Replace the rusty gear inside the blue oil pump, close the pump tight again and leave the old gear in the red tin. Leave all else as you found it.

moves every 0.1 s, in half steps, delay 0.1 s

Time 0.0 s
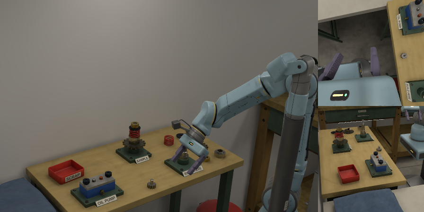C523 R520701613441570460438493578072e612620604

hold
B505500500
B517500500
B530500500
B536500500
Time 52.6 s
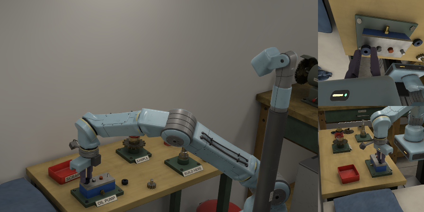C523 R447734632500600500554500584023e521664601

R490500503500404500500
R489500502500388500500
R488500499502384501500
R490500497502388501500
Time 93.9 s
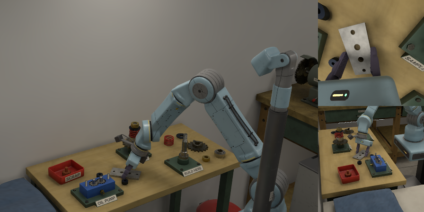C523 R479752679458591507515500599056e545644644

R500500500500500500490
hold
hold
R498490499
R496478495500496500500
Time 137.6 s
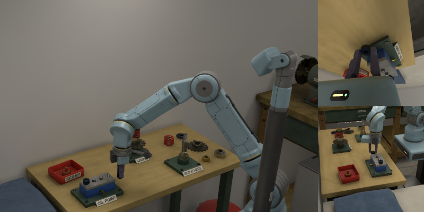C523 R475740649500600500539500408023e544644644

R490474493501396498500
R489476495500396500500
R487474498500396500500
R485474497502396501500
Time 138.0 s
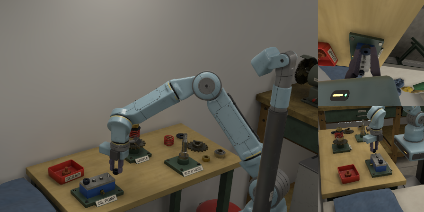C523 R473734648500600500593500463023e546645649

R482478497502398501500
R482480497500400500500
R481482496501400498500
R481490496500406500500
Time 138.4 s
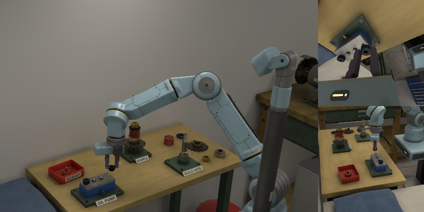C523 R469729647500600500592500538023e545647653

R485500497500426500500
R488508499500450500500
R494510498500476500500
R498510499
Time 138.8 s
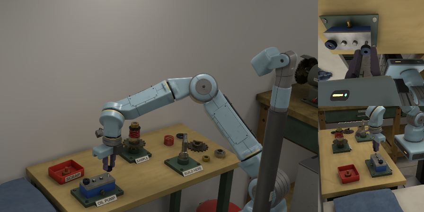C523 R466730646500600500564500577023e543651656

R500508500
hold
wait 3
R500500500
R498504499
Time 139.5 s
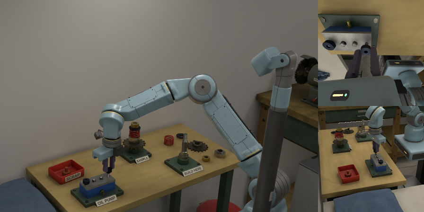C523 R466731646500600500563500578023e542652657

R498510499
R500514500
R502512501
R500512500
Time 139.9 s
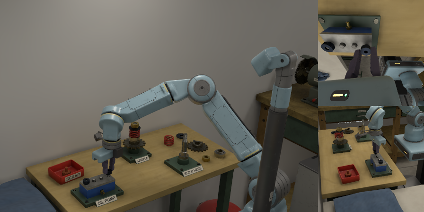C523 R466733646500600500563500578023e542652657

hold
hold
R502504497500542500500
R505504494500586500500
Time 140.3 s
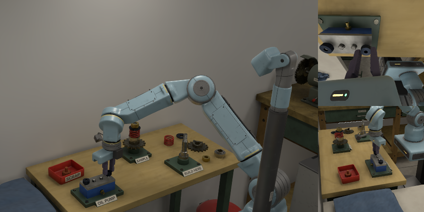C523 R466734646500600500566500575023e541653657

R504504491500604500500
R503504490499604502500
R500504490497604500500
R498504489497606500500
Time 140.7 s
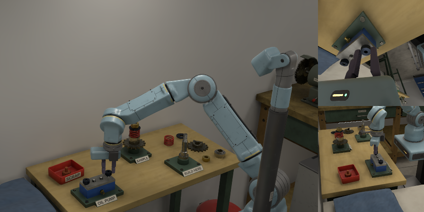C523 R467734644500600500600500510023e542649652

R497504490498606499500e493492475
R494504491498608499500e492496474
R493504493498608499500e490496470
R490504493498608499500e488498469
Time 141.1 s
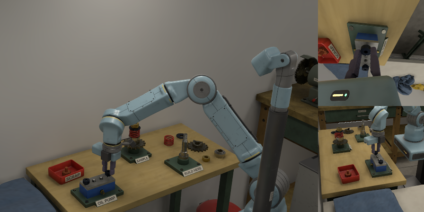C523 R466734642499600500577500436023e541647646

R489504495498610499500
R490504497498610499500
R488504499498612499500
R489504502497616500500
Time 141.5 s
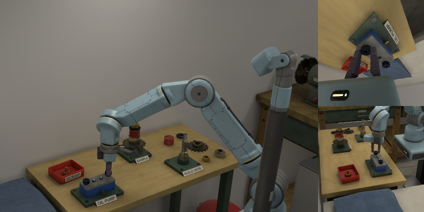C523 R464734641500600501505501400023e539647638

R489504505497614500500
R490504507497616500500
R491504509497614500500
R493504510497616500500
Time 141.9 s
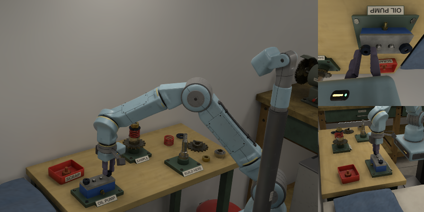C523 R462734642500600501429500430023e536647632

R495504511497620500500
R498504513497620500500
R501504513497620500500
R503504512497622500500
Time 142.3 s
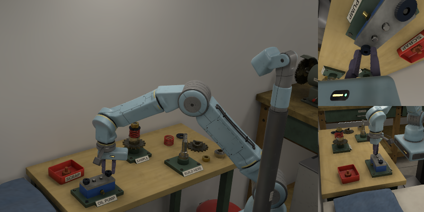C523 R461734644500600501401500511023e534648626

R505504511498622499500
R506506509498622499500
R508506506498620499500
R509506504498622499500
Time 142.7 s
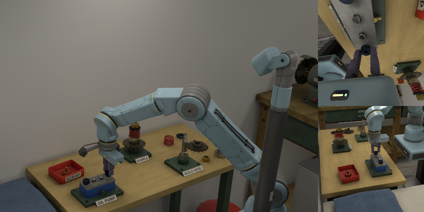C523 R463734646500600500447500585023e532649619

R510506503497622500500
R510506500498620499500
R510506497498622499500
R508506496500600500514
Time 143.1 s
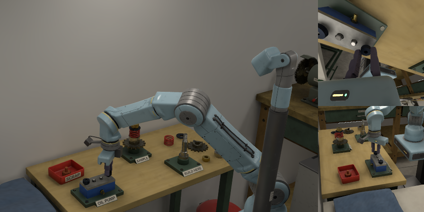C523 R465734646501600500532500595023e531650611

R504506498500554500500
R500504503500498500500e496506492
R497500508500452500500e499500509
R495498514502424501500
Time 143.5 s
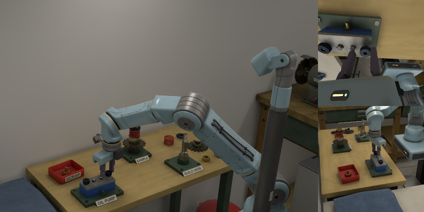C523 R466735647500600500554500584037e530652606

R491496513502408501500
R486498502500394500500
R482498494502386501500
R485498494502384501500
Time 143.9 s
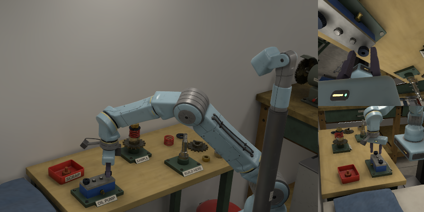C523 R463734648500600500484500599037e531650613

R484500491502380501500
R487500491500382500500
R491498486500382500500
R493500483502380501500
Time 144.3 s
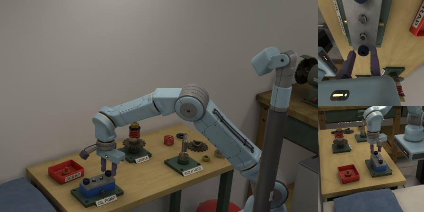C523 R460734646500600500413500550037e531650620

R499500482502380501500
R503500482503384500500
R506500485503384500500
R508500486502382501500
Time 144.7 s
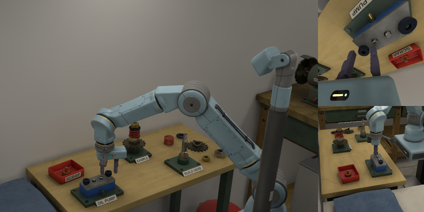C523 R460734642500600500407500462037e533649626

R511500488500384500500
R514500491501386498500
R515500493502388501500
R517500497502388501500
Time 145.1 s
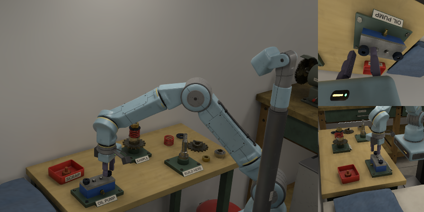C523 R463734640500600500470500405037e536647632

R517500500502388501500
R515500503502388501500
R514500508500392500500
R513500509501394498500
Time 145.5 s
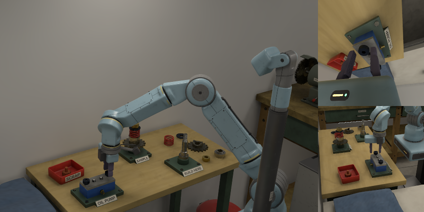C523 R466734640500600500551500414037e539646639

R512500511503392500500
R508500513502396501500
R504500515500396500500
R501500516500398500500
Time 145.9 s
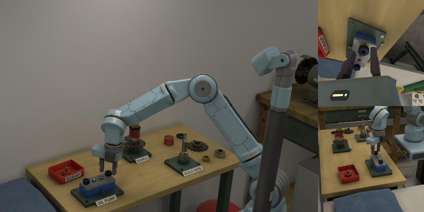C523 R468734643500600500597500476037e542647646

R498500516500396500500
R495500514502396501500
R490500510502396501500
R488500506500408500463e495530541
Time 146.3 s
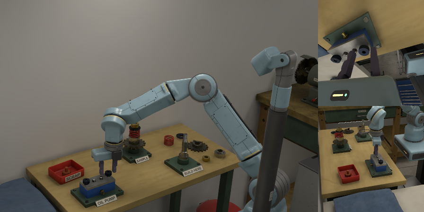C523 R468734646500600500585500552037e542649653

R490502503500446500500e495526534
R496502502500482500500e498512513
hold
hold
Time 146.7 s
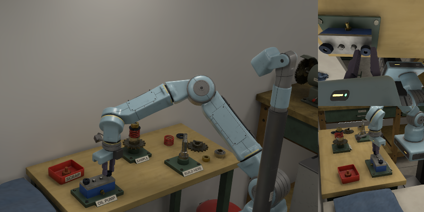C523 R466734646500600500562500578024e542654659

R501500498
hold
hold
R502500497500544500500
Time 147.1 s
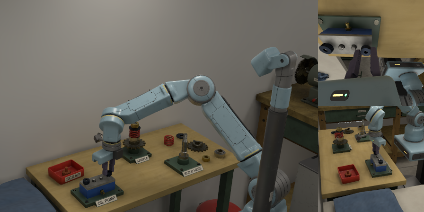C523 R466734646500600500563500578023e542654659

R505500494498588499500
R504500491498600499500
R503500490500602500500
R501500488500604500500
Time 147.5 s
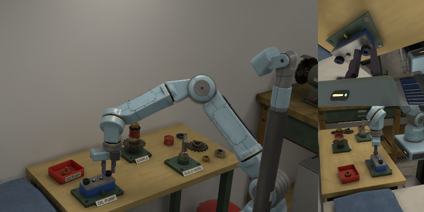C523 R467734645500600500596500528023e542651655

R498500489500604500500
R495500489498606499500
R494500491497604500500
R491500491499606502500
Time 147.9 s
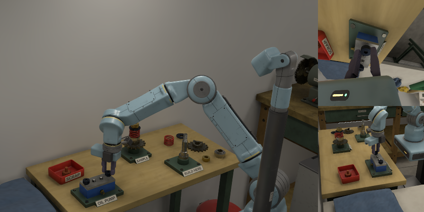C523 R467734643500600500588500452023e541649648

R490500493500608500500
R489500495498608499500e489498475
R487500498498610499500e488500476
R486500499497614500500e487502473
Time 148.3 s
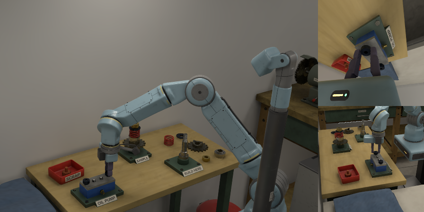C523 R465734641500600500525500403023e539647641

R486500502499612502500e488502472
R486500505499614502500
R488500506497614500500
R489500509497612500500
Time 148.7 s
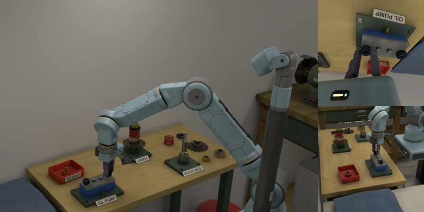C523 R463734641500600500443500418023e537647635

R492500511497612500500
R493500512499616502500
R497500515500620500500
R499500514498620499500
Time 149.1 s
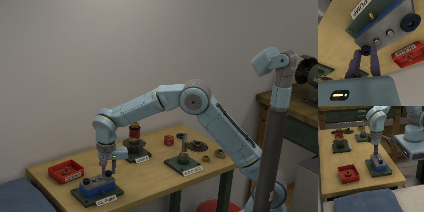C523 R461734643500600500401500490023e534648629

R502502514497620500500
R506502512500620500500
R507502510498616499500
R510502507498618499500
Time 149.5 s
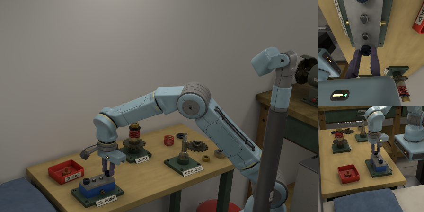C523 R462734646500600500429500571023e533648622

R511502505498622499500
R512502504498620499500
R512502501498618499500
R512502497498620499500
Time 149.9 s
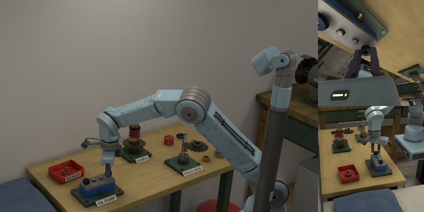C523 R464734647500600500511500599023e532649615

R510502497498598499513
R506502499498550499500
R500502503500498500500e496504495
R497500508502452501500e500500510
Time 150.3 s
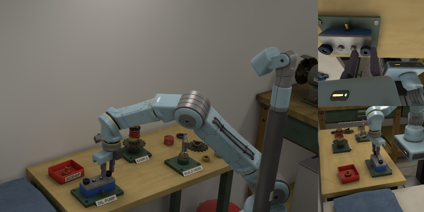C523 R466734646500600500562500578036e531651608

R495500511502426501500e503496527
R492500511500410500500e503494537
R485498504500394500500
R482498497502386501500
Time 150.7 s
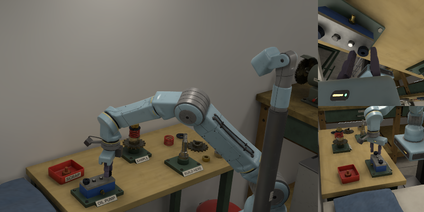C523 R464734648500600500508500600037e531650612

R485500494502384501500
R485500489500380500500
R487500488500382500500
R489498487502380501500
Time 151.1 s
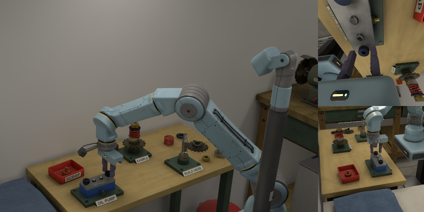C523 R461735647500600500427500569037e532650620

R493498485502382501500
R497500483503382500500
R500500483503380500500
R506500482502378501500
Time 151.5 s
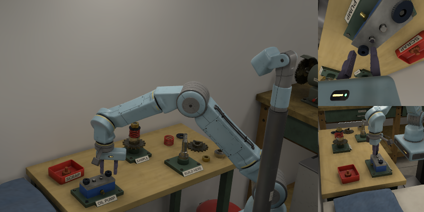C523 R460734643500600500401500486037e533649626

R509500484500382500500
R512500487500384500500
R514502491502384501500
R516500495502386501500
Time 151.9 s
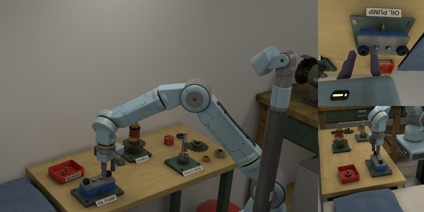C523 R462735640500600500448500414037e535648632

R515500496503388500500
R517500500503386500500
R515500503502390501500
R514498508500390500500
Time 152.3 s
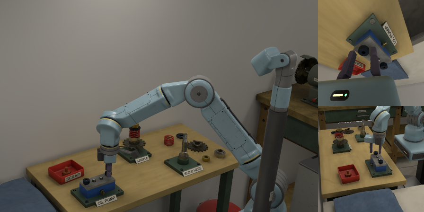C523 R465735640500600500530500404037e538647638

R513500509500392500500
R512500511502392501500
R508500513502392501500
R504500515501394498500
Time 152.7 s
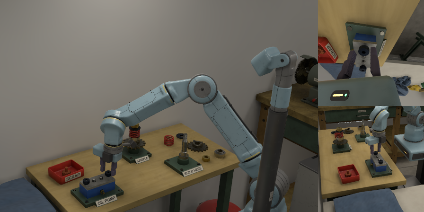C523 R468734642500600500590500456037e541647645

R501502516501398498500
R498500516500396500500
R495498514502396501500
R490500510502398501500e499522536
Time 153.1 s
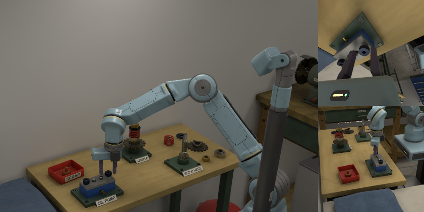C523 R468734646500600500594500533037e542649652

R488502506500406500463e495536551
R492502504500440500500e495530541
R496500499500478500500
hold
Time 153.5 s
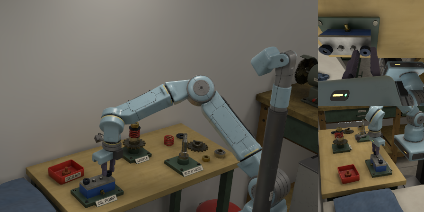C523 R466735647500600500563500578025e542655661

hold
hold
hold
R504500495498544499500e500484473
